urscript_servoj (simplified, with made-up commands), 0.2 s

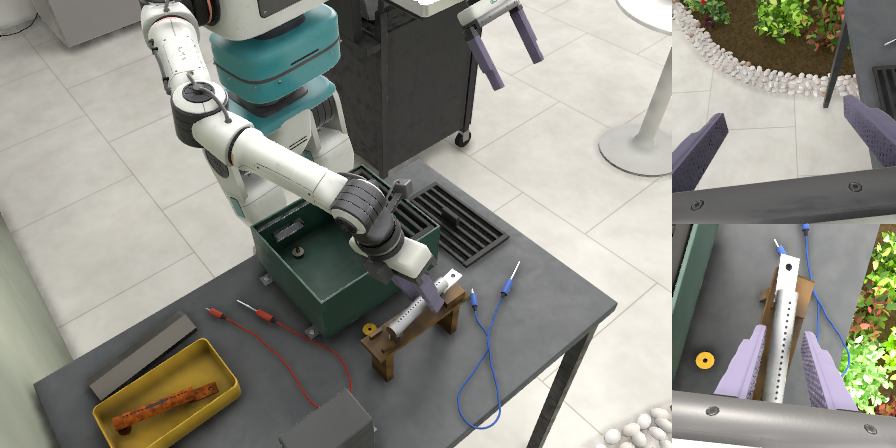R joints 84 28 -94 41 -72 64 -85, 686 -236 898, 24 31 -92, 97 3 26, 40. L joints 18 57 -12 135 -137 87 41, 482 303 991, 67 -2 -75, -3 -100 0, 128. Torso joints 384. Base. Camera 1049 -707 1718, -53 43 -73, 69 72 -7
right: servoj([1.4738, 0.4829, -1.6465, 0.7198, -1.2578, 1.1247, -1.4871])
right: rq_move(176)
left: servoj([0.3070, 0.9981, -0.2008, 2.3587, -2.3925, 1.5162, 0.7153])
left: rq_move(0)
set_torso([0.384])
set_base([0.000, 0.000, 0.0000])

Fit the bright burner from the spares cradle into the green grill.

right: servoj([1.4580, 0.4764, -1.6449, 0.7068, -1.2589, 1.1120, -1.4966])
set_base([0.000, 0.000, -0.0001])
